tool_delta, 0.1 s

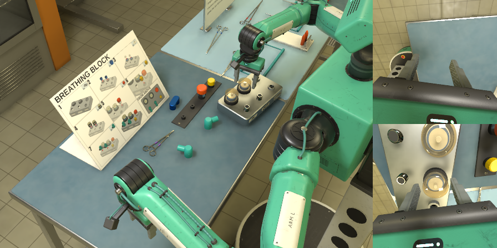R 222 1070 1169, 0 100 0, -87 0 49, 62. L -115 976 521, 1 100 0, -69 1 72, 62. Base. Camera 1158, 0 75 67, 100 0 0

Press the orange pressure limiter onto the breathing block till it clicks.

R505509473500500493503 L500500500 B500500500
